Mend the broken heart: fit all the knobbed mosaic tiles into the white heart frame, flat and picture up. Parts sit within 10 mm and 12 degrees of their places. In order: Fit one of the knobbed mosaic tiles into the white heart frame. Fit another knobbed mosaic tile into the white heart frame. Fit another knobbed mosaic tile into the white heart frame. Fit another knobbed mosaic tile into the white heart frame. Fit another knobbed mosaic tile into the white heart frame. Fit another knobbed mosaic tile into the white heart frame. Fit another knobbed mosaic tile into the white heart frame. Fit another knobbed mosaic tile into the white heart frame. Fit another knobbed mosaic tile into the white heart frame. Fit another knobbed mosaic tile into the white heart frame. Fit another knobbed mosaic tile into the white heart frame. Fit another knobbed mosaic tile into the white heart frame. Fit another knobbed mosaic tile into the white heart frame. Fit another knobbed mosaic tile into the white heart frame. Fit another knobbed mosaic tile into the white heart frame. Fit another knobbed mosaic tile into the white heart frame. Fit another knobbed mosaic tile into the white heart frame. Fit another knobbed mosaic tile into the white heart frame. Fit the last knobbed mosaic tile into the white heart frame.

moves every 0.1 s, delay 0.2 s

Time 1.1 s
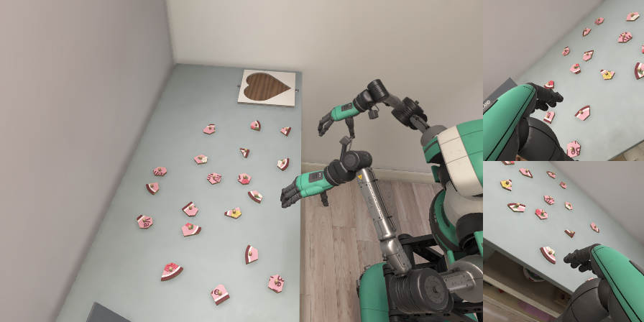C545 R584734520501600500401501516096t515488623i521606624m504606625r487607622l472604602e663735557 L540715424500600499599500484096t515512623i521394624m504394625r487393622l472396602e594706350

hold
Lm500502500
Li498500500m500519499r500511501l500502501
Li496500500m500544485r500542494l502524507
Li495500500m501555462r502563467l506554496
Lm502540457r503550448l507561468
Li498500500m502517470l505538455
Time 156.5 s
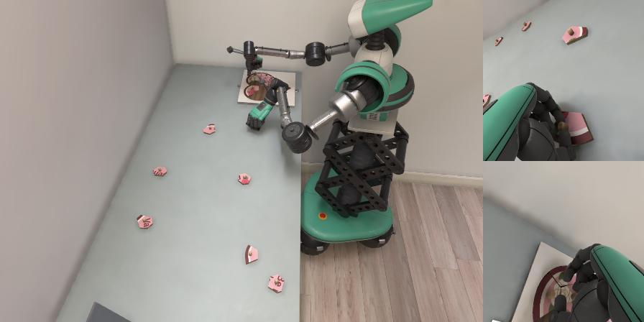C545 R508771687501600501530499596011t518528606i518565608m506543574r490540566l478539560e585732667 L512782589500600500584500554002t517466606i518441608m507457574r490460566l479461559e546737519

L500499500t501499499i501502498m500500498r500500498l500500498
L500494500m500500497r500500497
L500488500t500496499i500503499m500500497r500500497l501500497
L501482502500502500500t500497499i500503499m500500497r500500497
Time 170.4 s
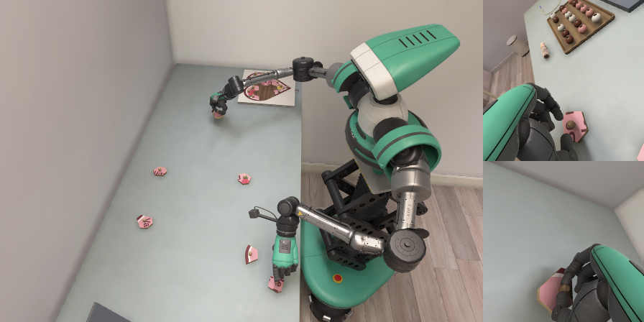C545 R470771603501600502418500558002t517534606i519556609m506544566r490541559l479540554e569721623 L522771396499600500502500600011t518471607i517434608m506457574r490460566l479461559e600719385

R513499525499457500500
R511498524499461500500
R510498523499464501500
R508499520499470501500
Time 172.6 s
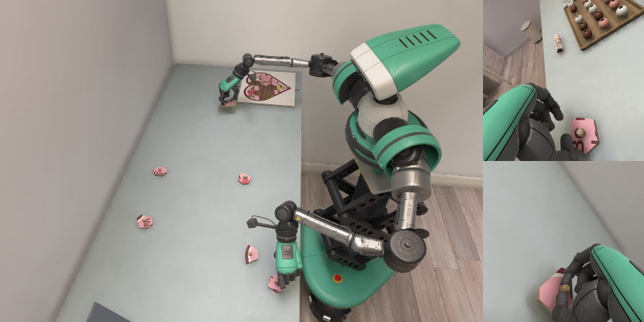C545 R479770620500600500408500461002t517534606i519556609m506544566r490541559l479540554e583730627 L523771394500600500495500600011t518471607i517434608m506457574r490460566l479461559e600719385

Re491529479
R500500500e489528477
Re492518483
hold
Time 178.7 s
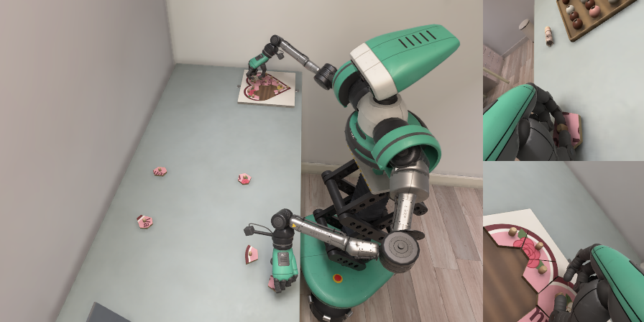C545 R514772673497600500405497469011t518528606i518565608m506543572r490539562l479540556e593738626 L521780394500600500495500600001t518466606i518443608m506457572r490460563l479461558e599723386

R526495453500496499500m500500501r500500502l500500502 L488482514500509500500i501503499m500500497r500499498l500499498
R526496452499496499500r500501502 L478486524500516500500i501504498m500500497r499499498
R526498453499495499500 L469492533500522500500m500499498e479502509
R525498454499495498500l500500501 L462496541500527500500e474503513
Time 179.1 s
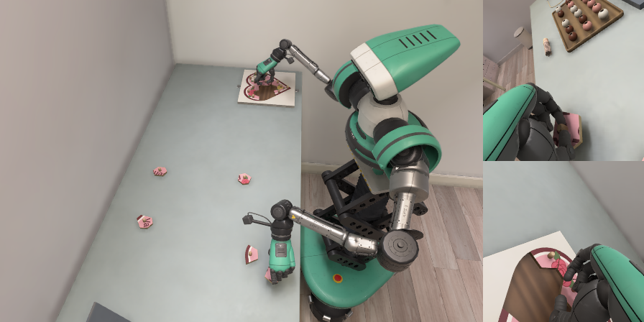C545 R525769654498600501407498464011t518529606i518566608m506543574r490539565l479539559e606749619 L518773399500600500505500600001t517466606i519443608m506457568r490459561l479460555e597722386

R523497457499496498500 L459498544500529500500e473505515
R520497463499497499500 L459499544500529501500e473505517
R514499473499497499500 L459500545500529501500e474504518
R509499482 L459500545500530501500e475502519
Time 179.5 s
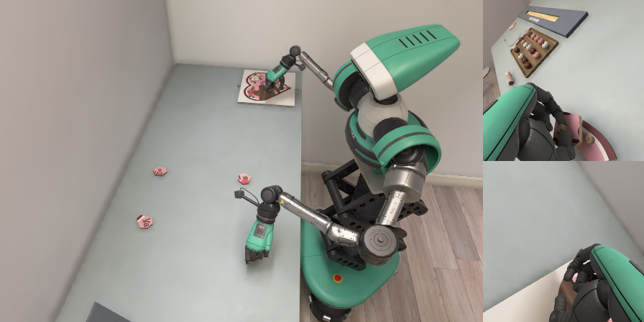C545 R536767633500600501409500458011t518529606i518566608m506543574r490540566l479539560e620758608 L499771419500600500549499587001t517466607i519443608m506456567r490459560l478460554e583724394

R504500491 L459500545500530501500e475502520
L459499545501529501500e475501522
L459500545501529501500e475500524
L458499544501530501500
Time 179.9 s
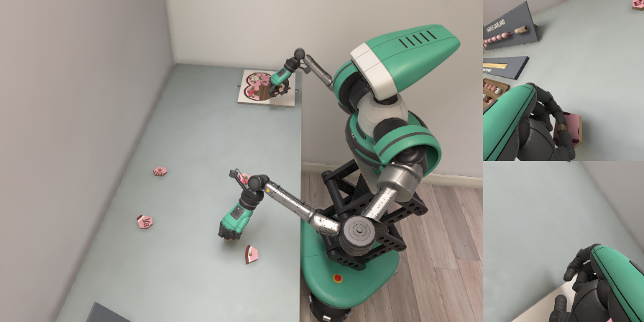C545 R539767628500600500410501456011t518529606i518566608m506543574r490540566l479539560e622759606 L481771439501600500582499558001t517466607i519443608m506456567r490459560l478460554e572725403

L459500544501530501500
L460499543501529501500
L463500540501526502500
L468501535501522502500
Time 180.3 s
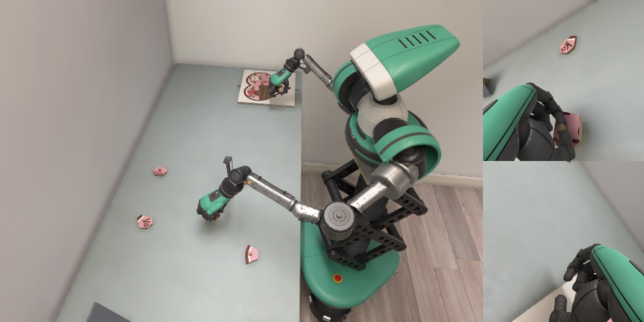C545 R539767629500600500410500456011t518529606i518566608m506543574r490540566l479539560e622759606 L463771458501600500599499517001t517466607i519443608m506456567r490459560l478460554e560724417

L476501526500517501500
L484502517500512501500
L490503510501507501500
L495503505501503501500
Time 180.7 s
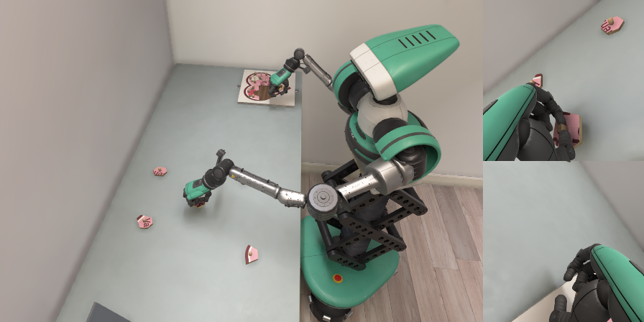C545 R539767629500600500410500456011t518529606i518566608m506543574r490540566l479539560e622759606 L452771470501600500599499489001t517466607i519443608m506456567r490459560l478460554e553722431

hold
hold
L500500499
hold
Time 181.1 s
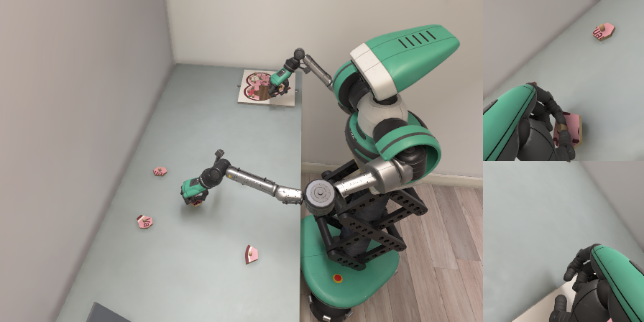C545 R539767629500600500410500456011t518529606i518566608m506543574r490540566l479539560e622759606 L451772471500600501599500487001t517466607i519443608m506456567r490459560l478460554e553722433

Lt501497499r500499499l500500499
B500499495
B499498487
B499496478
B498494469
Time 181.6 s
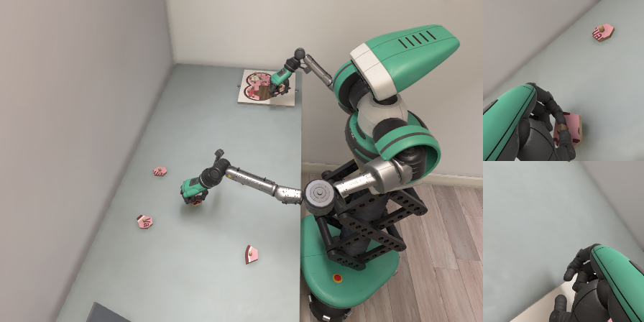C545 R540767630500600500410501457011t518529606i518566608m506543574r490540566l479539560e622759606 L450772473500600501599500486001t518466607i519443608m506456567r490458559l478460554e552722433

B497492460
B497491453
B497490446
B496489439
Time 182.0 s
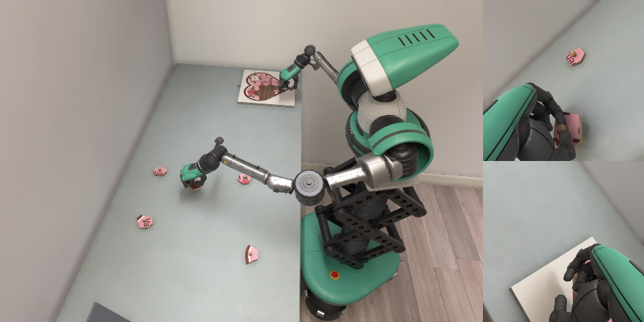C545 R553767641501600500406501467011t518529606i518566608m506543574r490540566l479539560e632759609 L448772495500600501597500476001t518466607i519443608m506456567r490458559l478460554e546722443

B495488433
B495487428
B495486424
B494486421
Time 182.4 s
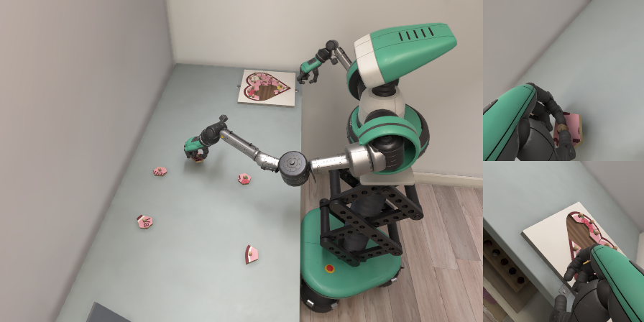C545 R581767657501600500401501486011t518529606i518566608m506543574r490540566l479539560e651759611 L450772534500600501591500458001t518466607i519443608m506456567r490458559l478460554e537722464

B494485420
B494485419
B495485420
B495486421
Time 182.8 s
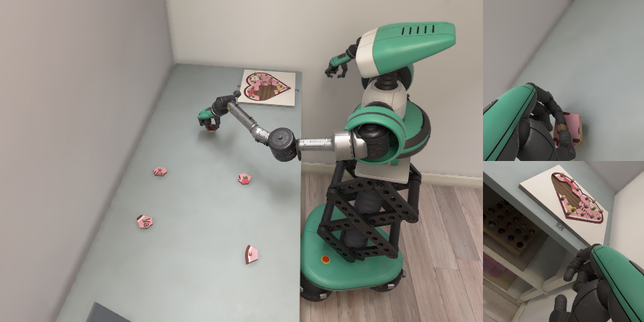C545 R625767671500600500401500513011t518529606i518566608m506543574r490540566l479539560e682759607 L466772588501600501576500435001t518466607i519443608m506456567r490458559l478460554e530722500

B495486423
B495487427
B495487432
B495488437
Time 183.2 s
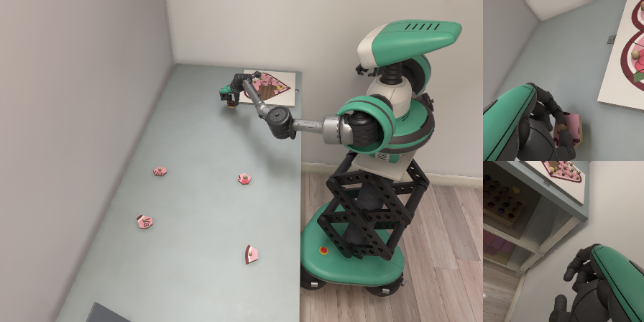C545 R665767674500600500407500536011t518529606i518566608m506543574r490540566l479539560e705759598 L490772630501600501558500419001t518466607i519443608m506456567r490458559l478460554e532722529

B496490443
B497491450
B498492458
B498494467
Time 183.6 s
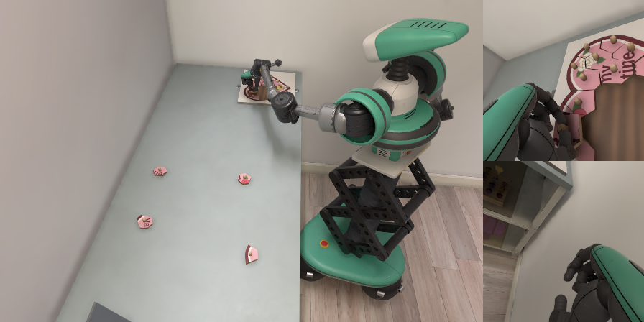C545 R692767670500600500413500550011t518529606i518566608m506543574r490540566l479539560e718759589 L512772654501600500545500410001t518466607i519443608m506456567r490458559l478460554e536722546

B498496475
B499497484
B500498493
hold
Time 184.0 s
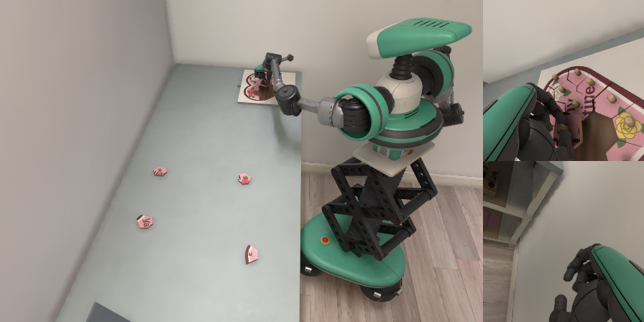C545 R707767665500600500419500558011t518529606i518566608m506543574r490540566l479539560e726759582 L527772667501600500536500407001t518466607i519443608m506456567r490458559l478460554e541722558

hold
hold
hold
L497500497501498502500
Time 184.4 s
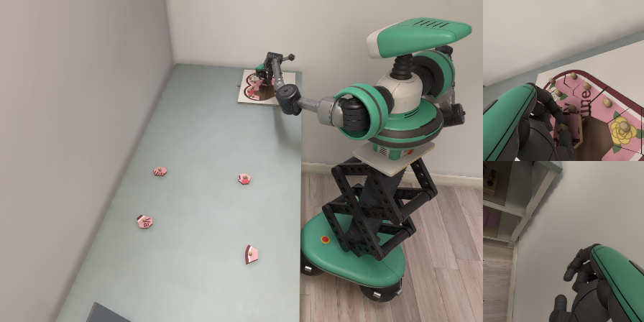C545 R708767665500600500419500559011t518529606i518566608m506543574r490540566l479539560e727759581 L528772668501600500535500406001t518466607i519443608m506456567r490458559l478460554e542722560

L493501495501495504500
L491502494501494504500
L492503494501495504500
L496507496
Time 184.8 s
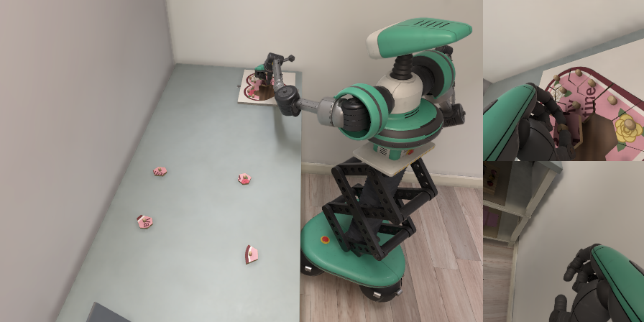C545 R708767665500600500419500559011t518529606i518566608m506543574r490540566l479539560e727759581 L525773666496600502541503409001t518466607i519443608m506456567r490458559l478460554e540723558

L499510498
L500509500
L500506500
hold
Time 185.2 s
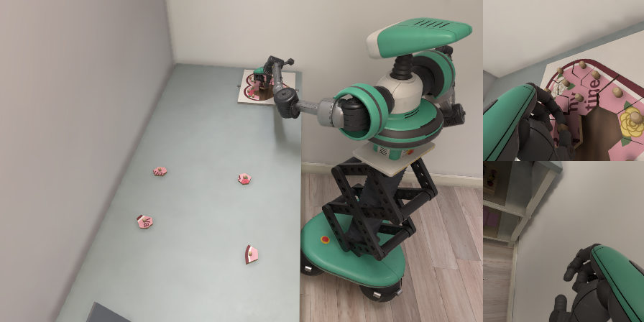C545 R708767665500600500419500559011t518529606i518566608m506543574r490540566l479539560e727759581 L524776665494600502543504410001t518466607i519443608m506456567r490458559l478460554e540725557

hold
hold
L501500501500499502500
L501502501500498503500
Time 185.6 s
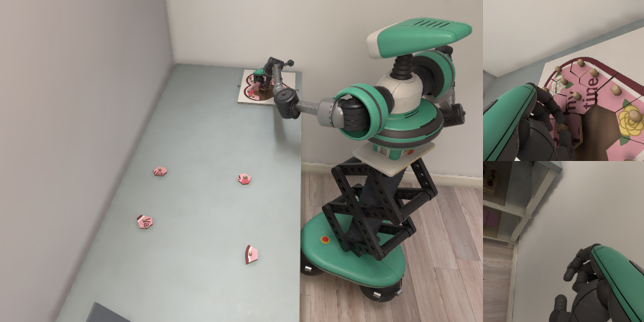C545 R708767665500600500419500559011t518529606i518566608m506543574r490540566l479539560e727759581 L524777665494600502542504410001t518466607i519443608m506456567r490458559l478460554e540725557

L501503501
L501504500
L500504500
L499505501
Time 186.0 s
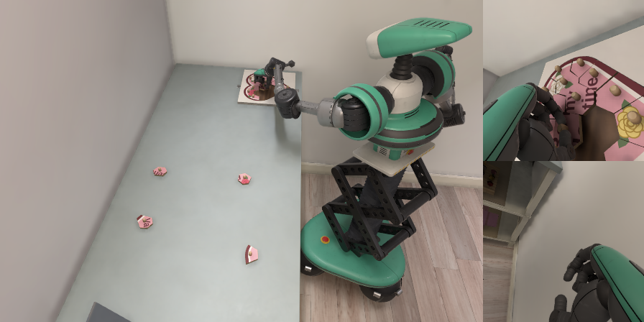C545 R708767665500600500419500559011t518529606i518566608m506543574r490540566l479539560e727759581 L524778665492600502544506410001t518466607i519443608m506456567r490458559l478460554e541725557

L499505501
L499504500
hold
L500500500
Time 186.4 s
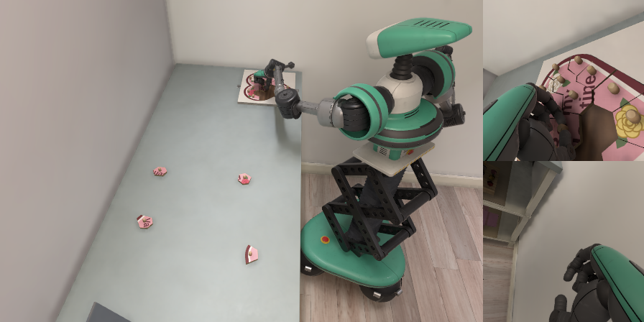C545 R708767665500600500419500559011t518529606i518566608m506543574r490540566l479539560e727759581 L524780666492600502544506410001t518466607i519443608m506456567r490458559l478460554e542726558

hold
hold
R491500500 L500500500499500501500t501499499i500502499
R479501499500501500500 Lt500499500i500501500
R466501499 Lt500501500i500499500
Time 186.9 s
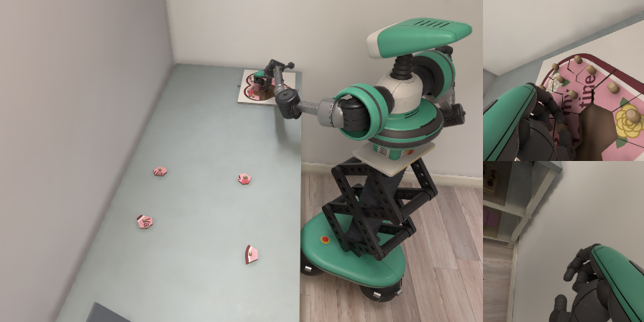C545 R706767665500600500419500559011t518529606i518566608m506543574r490540566l479539560e727759581 L524780666491600502544505410001t518466606i519443608m506456567r490458559l478460554e542726558

R455501499500501500500 L500499500t500502500i500498500
R446502499500502500500 L500496500500500499500t500503500i500497500
R440502499 L500490500t500503500i500497500
R438502498501502501500 L499484500t500504500i499494499m500500503r500500502l500500502
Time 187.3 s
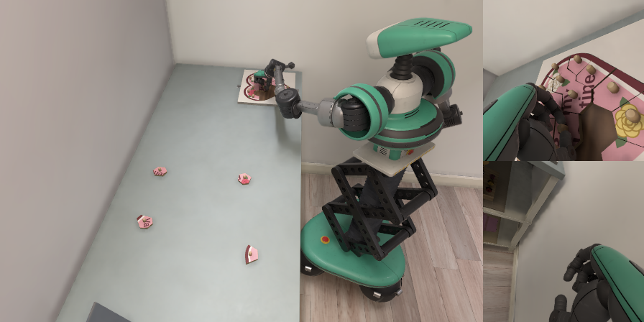C545 R688768664501600499420501560011t518529606i518566608m506543574r490540566l479539560e724762583 L524780666491600501544505410005t518468606i519441608m506456567r490458559l478460554e542726558

R438502498501502501500 L500481500t500502500m500501505r500502503l501502503
R437502498500502501500e484506522 L500482500m500501505r500502504
R437502499500502501500e480506525 L500486499m500500504r500502503l501501504
R438502499500502501500e477505527 L500492500r500500502
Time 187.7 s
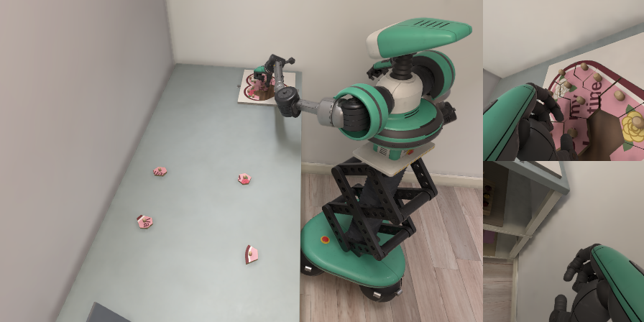C545 R660769664501600499422501563011t518529606i518566608m506543574r490540566l479539560e719763590 L524773666491600501544505410010t518471606i518435607m506457571r490460562l479461556e541723558

R439502498500502501500e474504527 L500497500m500500502r500500502
R444502498e472504524 Lr500500502
R452501499501501501500e472503519 Lr500500502
R465501499
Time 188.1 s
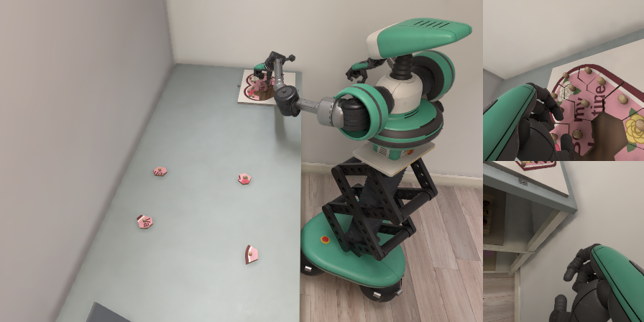C545 R634771663501600499424501565011t518529606i518566608m506543574r490540566l479539560e708765602 L524771666492600501544505410010t518471607i518435607m506457574r490460565l479461559e540723558

R477501500500501500500
R489501500500501500500
hold
hold
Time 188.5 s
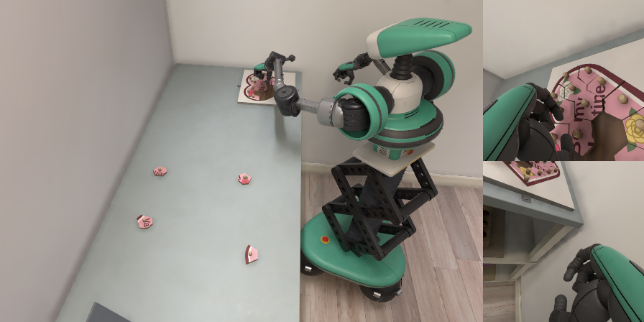C545 R623771663501600500424501566011t518529606i518566608m506543574r490540566l479539560e702766606 L524771666492600501544505410010t518471607i518435607m506457574r490460566l479461559e540722558

hold
R500499500 B499501503
B498506513
B495512528
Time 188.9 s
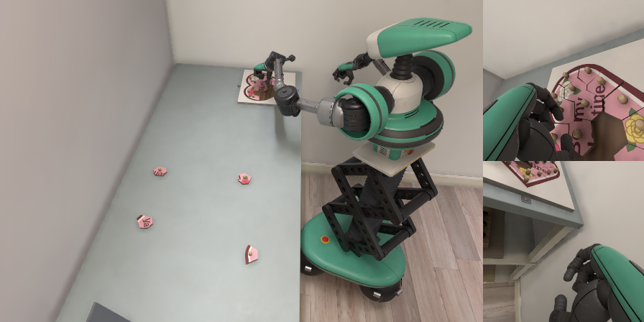C545 R623771663500600500425500566011t518529606i518566608m506543574r490540566l479539560e701766607 L524771666492600501544505410010t518471607i518435607m506457574r490460566l479461559e540722558

L498499498501500500500 B492517542
B489522553
B487526562
L500499498 B485528568
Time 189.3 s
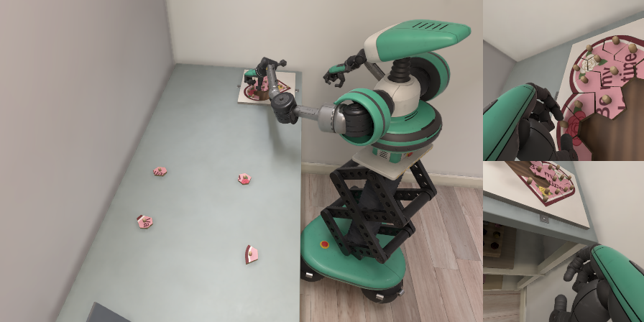C545 R604771653500600500417500556011t518529606i518566608m506543574r490540566l479539560e688766606 L505771644491600500554505416010t518471607i518435607m506457574r490460566l479461559e534723538

B484529572
B484530572
B485529569
B487526563
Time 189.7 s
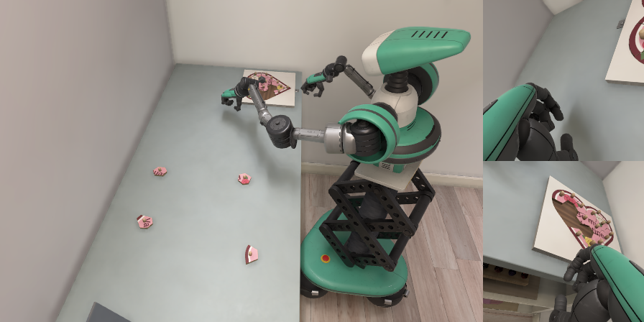C545 R573771628501600500407501537011t518529606i518566608m506543574r490540566l479539560e665766600 L478771598491600499571505430010t518471607i518435607m506457574r490460566l479461559e530723501

B489522555
B491518544
B494512531
B497506517
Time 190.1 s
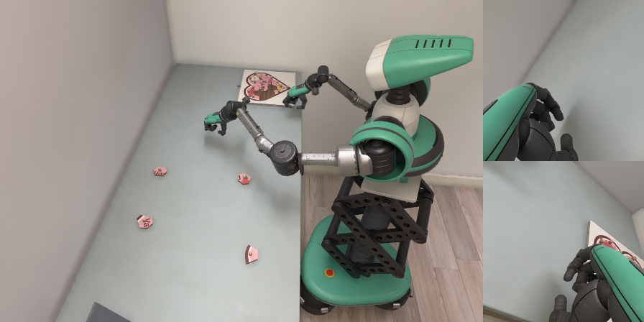C545 R555771606501600500403501522011t518529606i518566608m506543574r490540566l479539560e652766594 L465771561492600498581505442010t518471607i518435607m506457574r490460566l479461559e531723477

B499504509
B502506513
B504512527
B506519542
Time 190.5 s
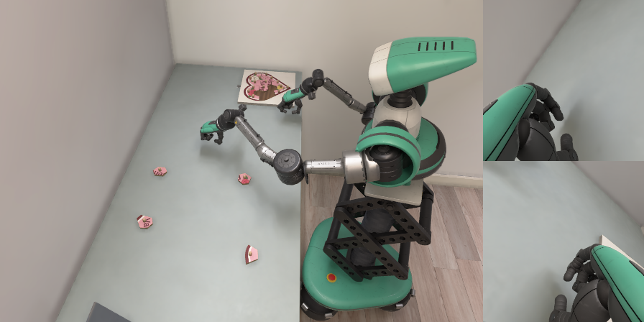C545 R549771598500600500401500516011t518529606i518566608m506543574r490540566l479539560e644766591 L462771548491600497584505447010t518471607i518435607m506457574r490460566l479461559e533723464

B507526553
B508530562
B508532569
B508533572
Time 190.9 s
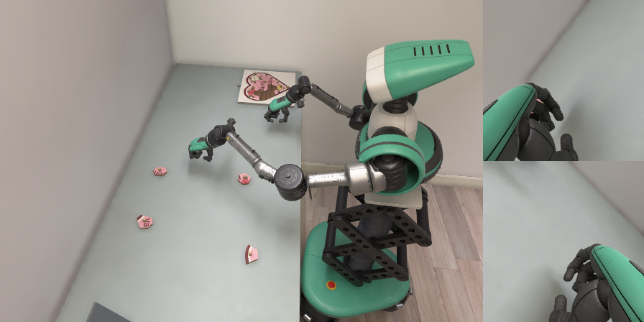C545 R527771574500600500400500501011t518529606i518566608m506543574r490540566l479539560e623766582 L449771512492600495592505460010t518471607i518435607m506457574r490460566l479461559e532723440

B508533572
B508531568
B508529562
B507525553
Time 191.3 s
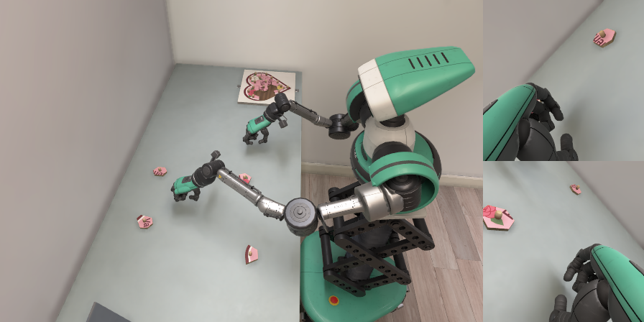C545 R505771537501600500402501479011t518529606i518566608m506543574r490540566l479539560e597766565 L442771459493600494598505481010t518471607i518435607m506457574r490460566l479461559e539723407

B506519542
B504512529
B502506514
hold
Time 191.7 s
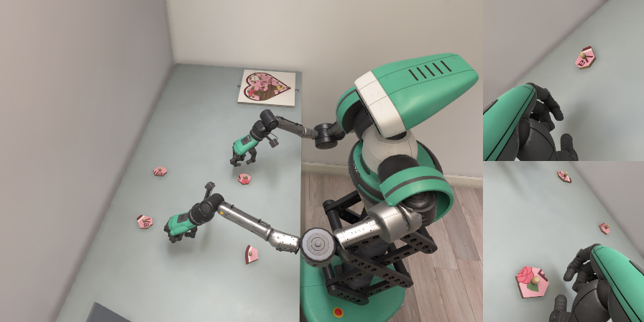C545 R495771511500600501406501467011t518529606i518566608m506543574r490540566l479539560e582766552 L444771426494600494600505494010t518471607i518435607m506457574r490460566l479461559e546723388

hold
hold
hold
hold
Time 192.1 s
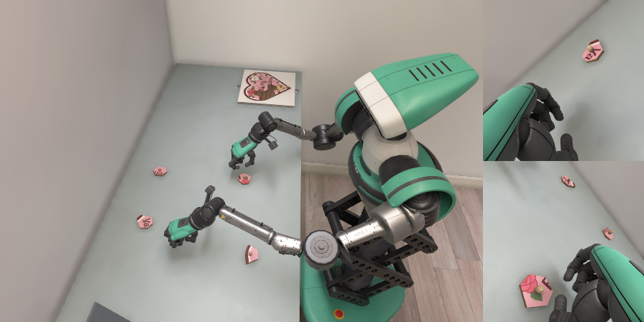C545 R495771511500600500406500466011t518529606i518566608m506543574r490540566l479539560e582766552 L444771426494600493600505495010t518471607i518435607m506457574r490460566l479461559e546723387

hold
hold
R502502496500499500500
R504505492
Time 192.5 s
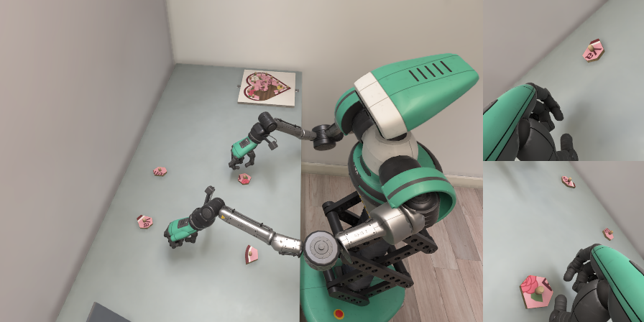C545 R495771511500600500406500466011t518529606i518566608m506543574r490540566l479539560e582766552 L444771425494600493600505495010t518471607i518435607m506457574r490460566l479461559e546723387

R505510490500499500500
R504514490500498500500
R502515494
R501515498
